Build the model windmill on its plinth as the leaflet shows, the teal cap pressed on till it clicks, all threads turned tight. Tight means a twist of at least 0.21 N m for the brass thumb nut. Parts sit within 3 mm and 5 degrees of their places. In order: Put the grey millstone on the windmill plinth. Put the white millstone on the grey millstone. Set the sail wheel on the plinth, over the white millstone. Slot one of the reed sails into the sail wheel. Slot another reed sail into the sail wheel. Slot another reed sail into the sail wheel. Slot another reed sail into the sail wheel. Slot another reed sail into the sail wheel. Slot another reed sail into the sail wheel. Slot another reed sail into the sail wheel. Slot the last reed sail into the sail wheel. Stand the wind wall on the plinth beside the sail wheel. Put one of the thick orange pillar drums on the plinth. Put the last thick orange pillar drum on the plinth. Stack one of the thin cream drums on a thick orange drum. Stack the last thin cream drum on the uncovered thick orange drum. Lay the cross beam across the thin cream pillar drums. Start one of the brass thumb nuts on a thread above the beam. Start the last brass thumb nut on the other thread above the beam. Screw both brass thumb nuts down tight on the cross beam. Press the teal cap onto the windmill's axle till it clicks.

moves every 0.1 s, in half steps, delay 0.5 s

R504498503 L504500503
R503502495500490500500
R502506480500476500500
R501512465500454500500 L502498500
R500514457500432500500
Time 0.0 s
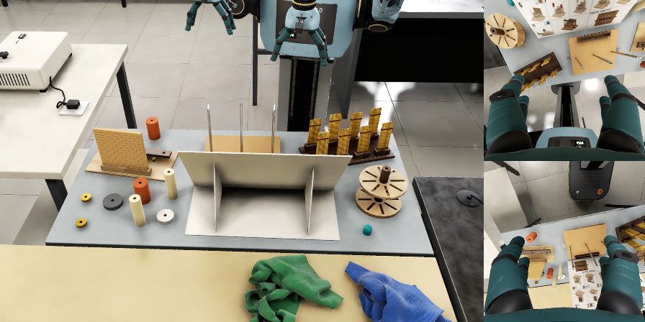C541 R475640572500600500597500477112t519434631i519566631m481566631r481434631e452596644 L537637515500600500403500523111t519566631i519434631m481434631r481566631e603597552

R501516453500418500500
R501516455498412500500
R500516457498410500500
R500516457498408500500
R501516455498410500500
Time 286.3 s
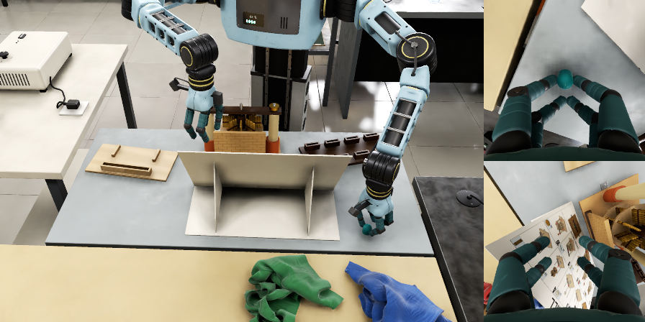C541 R475669478500600500545500589041t518471631i519529631m481528631r481471631e432608542 L586729448509599505447500585019t518518631i519483631m481497629r481509629e609632503

L497426504
L495392505500502500500
L491366506
L488348510
L481342515
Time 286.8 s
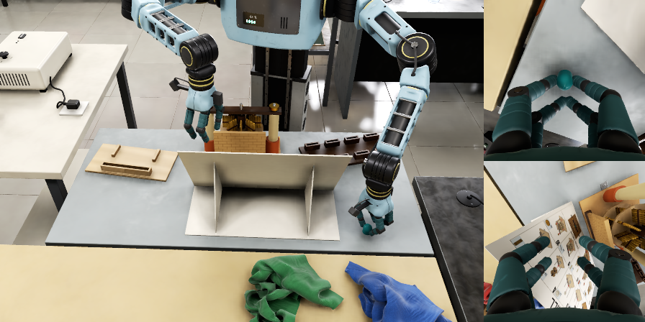C541 R475669478500600500545500589041t518471631i519529631m481528631r481471631e432608542 L586728448509599505447500585017t518517630i519484631m481498628r481508629e609632503

L474340519502502498500
L462342525e508446510
L453346533502502498500
L442352544
L432362556502502498500
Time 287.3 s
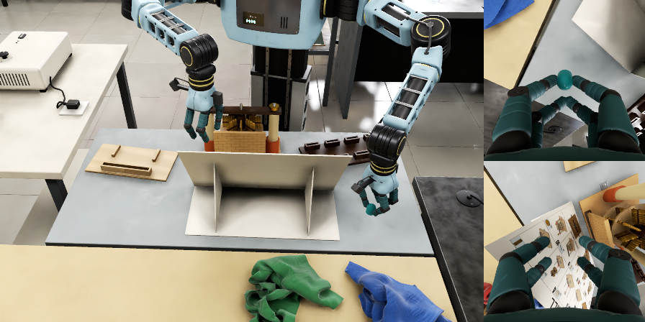C541 R475669478500600500545500589041t518471631i519529631m481528631r481471631e432608542 L585706448508600504448501586017t518517630i519484631m481498628r481508629e617621507

L419376567
L409392580502504500500
L398412590
L390432600e460458484
L385452607502502498500
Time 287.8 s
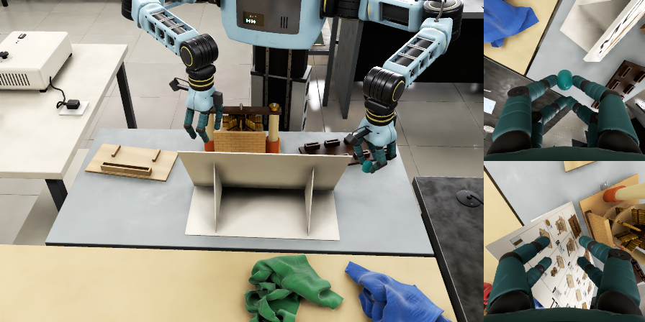C541 R475669478500600500545500589041t518471631i519529631m481528631r481471631e432608542 L576670455509600504450501586017t518517630i519484631m481498628r481508629e621608511

L382470611
L381490615502502500500
L383506617
L385522618504504503500e416478471
L387534616
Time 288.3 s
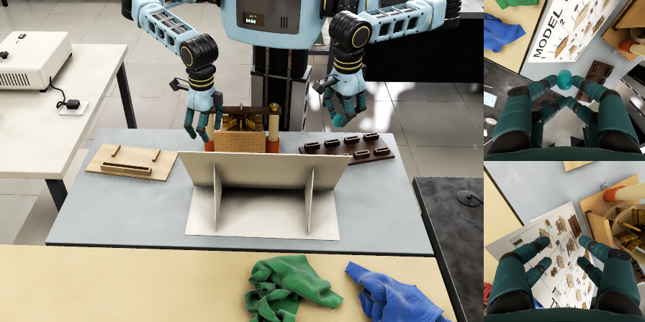C541 R475669478500600500545500589041t518471631i519529631m481528631r481471631e432608542 L558651470509600504451501587017t518517630i519484631m481498628r481508629e617602509

L391544615
L392554613
L396562610502502502500
L402566605e377506492
L416562591e392510499
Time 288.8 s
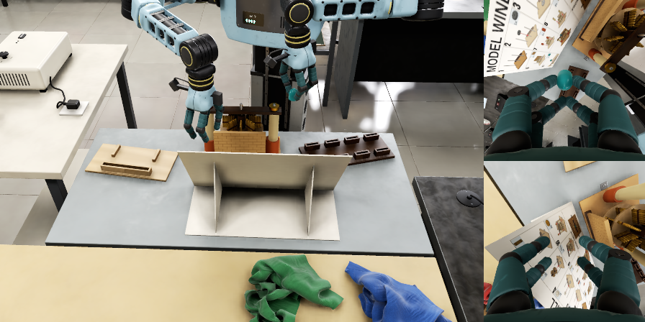C541 R475669478500600500545500589041t518471631i519529631m481528631r481471631e432608541 L530650496510599504453501588017t518517630i519484631m481498628r481508629e599594502

L437550571
L460538547
L481526525
L494520511
L499514504
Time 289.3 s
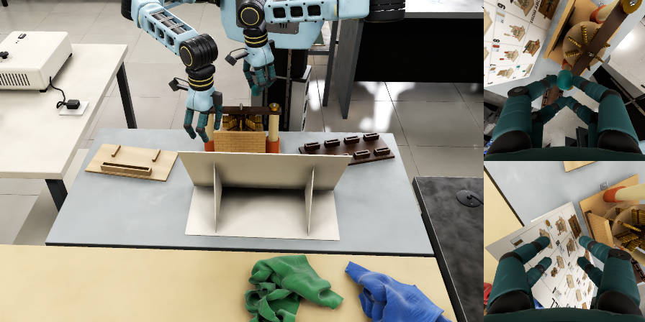C541 R475669478500600500545500589041t518471631i519529631m481528631r481471631e432608541 L508662518511599504454501589017t518517630i519484631m481498628r481508629e573594499

L502510502
L502506502
L502504502
Lt500479491i500535479
hold
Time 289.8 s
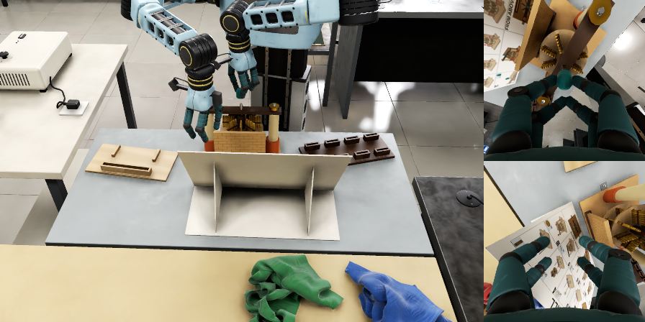C541 R474669478500600500545500589041t518471631i519529631m481528631r481471631e432608542 L501669526510599504454500589017t518517630i519484631m481498628r481508629e566596499

hold
hold
hold
hold
L502500500
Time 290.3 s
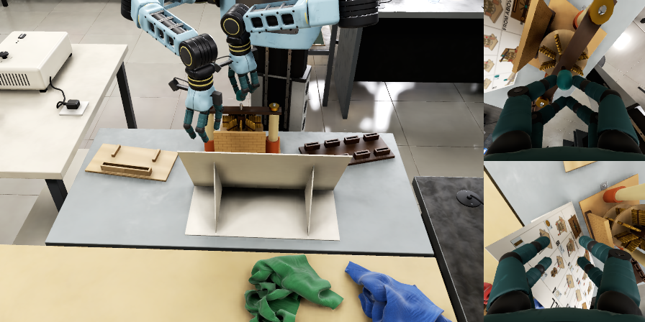C541 R474669478500600500545500589041t518471631i519529631m481528631r481471631e432608542 L501671526509599505454500589017t518517630i519484631m481498628r481508629e566597499

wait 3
L504508501498500500500
L504514499496500499500
L504518499
L502516500
L502518500
L502520500
L502522502
L502522502
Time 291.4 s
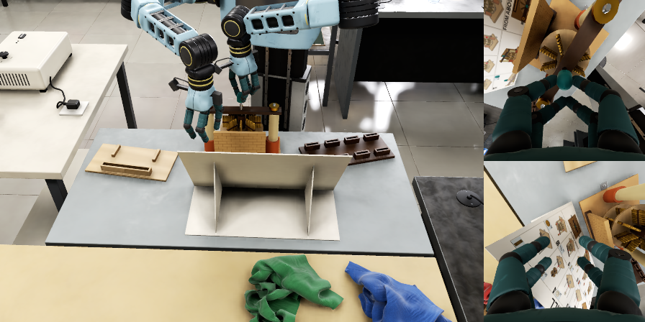C541 R474669478500600500545500589041t518471631i519529631m481528631r481471631e432608542 L502673525510599503454501589017t518517630i519484631m481498628r481508629e566598499

L502522502
L502522500
hold
Lt500478490i500534481
L502512500
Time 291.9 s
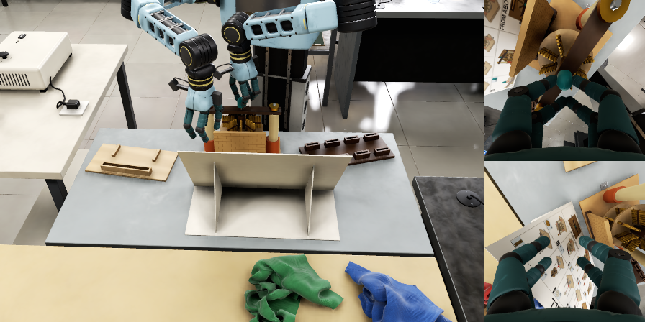C541 R474669478500600500545500589041t518471631i519529631m481528631r481471631e432608542 L502677525510599503454502589017t518517630i519484631m481498628r481508629e565600499

L504504501
L504498501
L504496501
L502496500
hold
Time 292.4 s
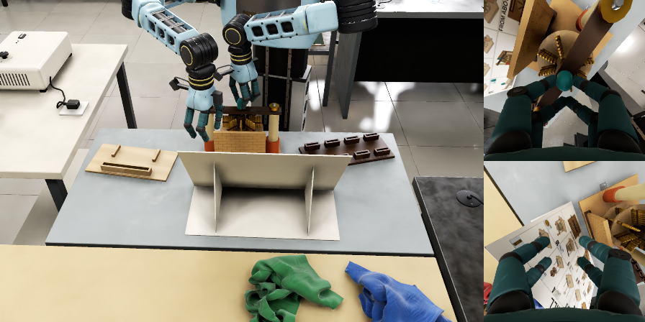C541 R475669478500600500545500589041t518471631i519529631m481528631r481471631e432608541 L502678525508600502454502589016t518517630i519484630m481498628r481508629e565600498

hold
hold
L504496503
L504494503
hold
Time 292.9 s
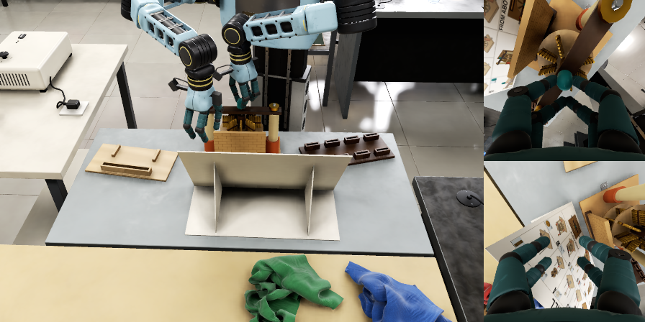C541 R474669478500600500545500589041t518471631i519529631m481528631r481471631e432608542 L502677525510599503454502589017t518517630i519484631m481498628r481508629e565600499

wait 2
L502496502500500500500t500488496i500518492m500514492r500485493
Lt499500500i500500499m500499500r500499500
Lt500502500i500498500m500498500r500502500
L504490501t500504500i500496500m500496500r500504500
L504474501t501510500i500491500m500484501r500514501
L506458501t501518500i500485500m500475502r500520501
L518442500500500502500t500512500i500489500m500477502
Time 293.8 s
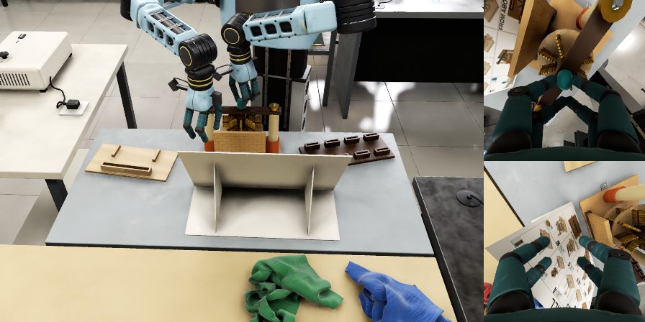C541 R474669478500600500545500589041t518471631i519529631m481528631r481471631e432608542 L502677525510599503454502589018t518518630i519483631m481498629r481508629e565600499

L537434497497500504500t500503500r500511500
L573432492496500507500m500493500r500506500
L605436486496500509500m500496500e635474511
L624442484498500512500e657486521
L624450484498500510500e657500531
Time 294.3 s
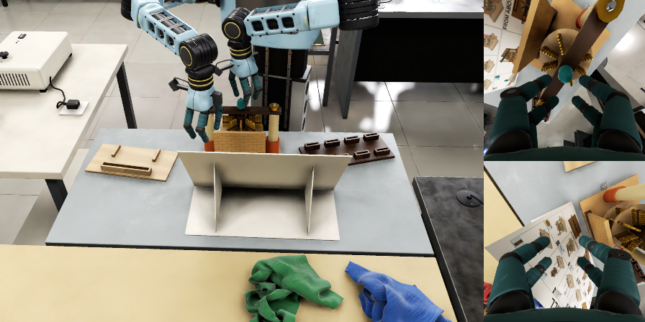C541 R475669478500600500545500589041t518471631i519529631m481528631r481471631e432608542 L502672525510599503454502589044t519532631i519472631m481479631r481524631e566598499

L600462487499500506500e626510533
L571474492500500502500
L537486497
hold
hold
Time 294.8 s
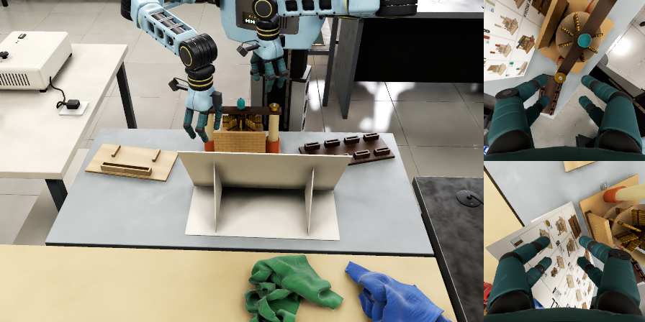C541 R475669478500600500545500589041t518471631i519529631m481528631r481471631e432608542 L520658522502600501454500589047t519532631i519468631m481468631r481532631e588592501

hold
hold
hold
hold
hold
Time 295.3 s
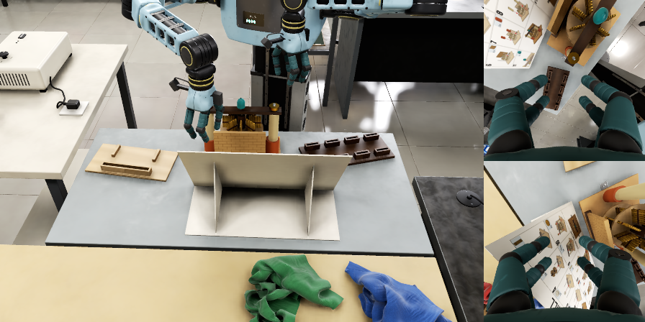C541 R475669478500600500545500589041t518471631i519529631m481528631r481471631e432608542 L532654521500600500454500589047t519532631i519468631m481468631r481532631e607594506

hold
hold
hold
hold
hold
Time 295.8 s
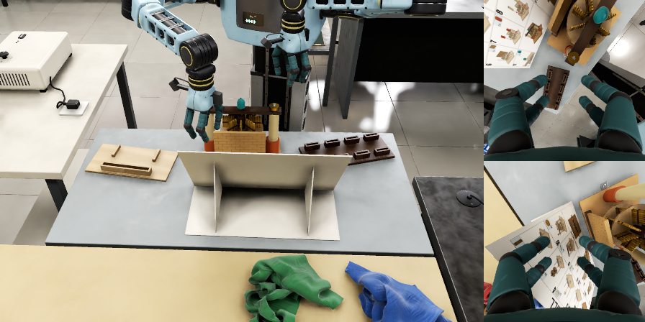C541 R475669478500600500545500589041t518471631i519529631m481528631r481471631e432608542 L532654521500600500454500589047t519532631i519468631m481468631r481532631e607594506

hold
hold
hold
hold
hold
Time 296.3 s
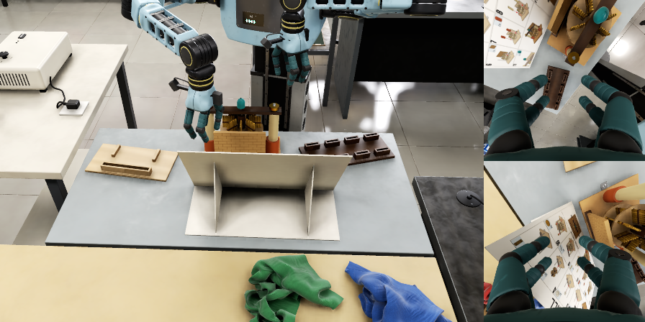C541 R475669478500600500545500589041t518471631i519529631m481528631r481471631e432608542 L532654521500600500454500589047t519532631i519468631m481468631r481532631e607594506

done
